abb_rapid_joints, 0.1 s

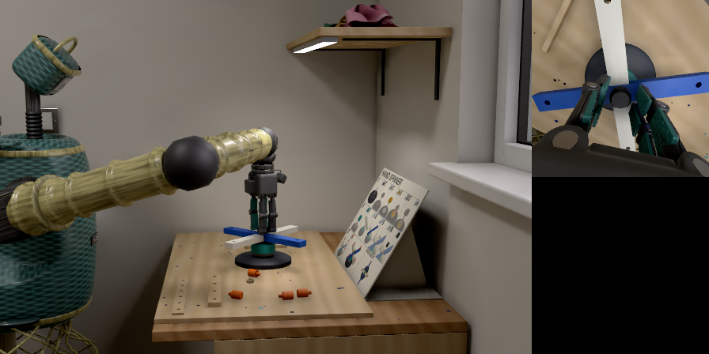R joints 108 27 85 106 -74 -89 -129, 668 32 120, 1 0 -100, 44 -90 0, 41. Torso joints 456. Camera 696 -1839 519, -1 99 -14, 100 1 -1
MoveAbsJ [108.3,27.4,84.7,105.5,-73.9,-88.7,-129.1], vmax, fine, tool0;
g_MoveTo 40.9;
Set_torso [456.1];

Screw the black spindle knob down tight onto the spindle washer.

MoveAbsJ [108.3,27.3,84.6,105.5,-73.9,-88.6,-129.1], vmax, fine, tool0;
g_MoveTo 24.0;
